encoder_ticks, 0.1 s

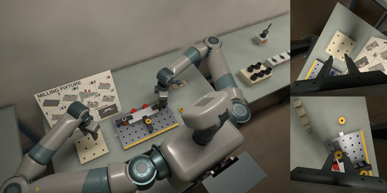R joints 92 32 -93 134 -90 87 -137, 416 -99 106, 0 0 -100, -86 51 0, 33. L joints 86 72 -76 137 97 -98 10, 405 350 158, 0 0 -100, 82 58 0, 48. Torso joints 704. Base. Camera -58 341 1136, 45 -31 -83, -51 -86 4
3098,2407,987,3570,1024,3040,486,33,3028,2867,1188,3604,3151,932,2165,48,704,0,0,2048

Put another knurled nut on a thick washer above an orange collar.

3098,2407,987,3568,1024,3040,483,44,3037,2848,1192,3611,3164,925,2192,48,704,0,0,2048
